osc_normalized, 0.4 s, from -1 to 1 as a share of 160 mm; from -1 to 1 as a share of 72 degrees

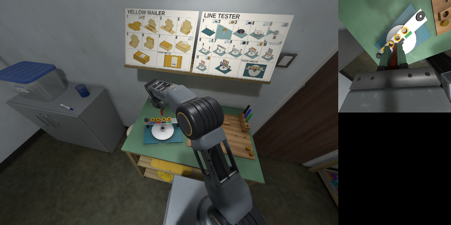R 523 347 239, 27 -10 -96, -31 -95 1, 15. Base. Camera 16 184 774, 65 15 -74, 22 -98 0

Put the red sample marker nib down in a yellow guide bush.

[-0.024, 0.146, -0.085, 0.000, 0.000, 0.000, 0.86, 0.000, 0.000, 0.000]
